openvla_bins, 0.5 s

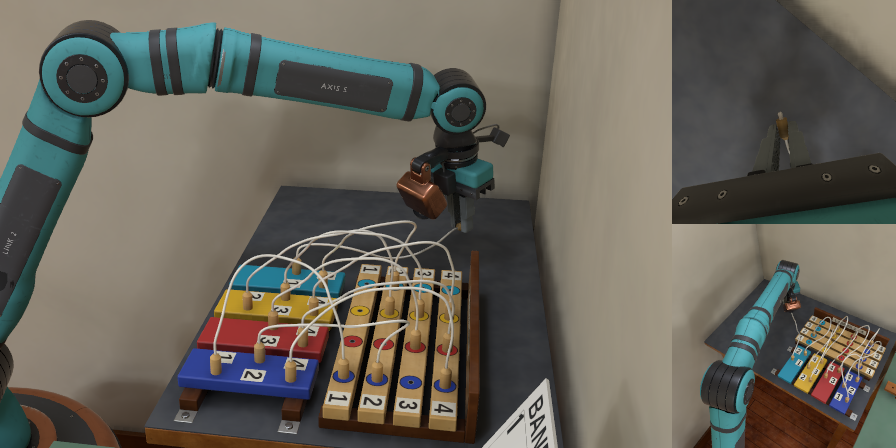R 214 -4 1363, 13 84 53, 65 32 -68, 13. Base. Camera 642, 0 -90 -43

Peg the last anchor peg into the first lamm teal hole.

121 106 109 115 110 137 0 128 128 128
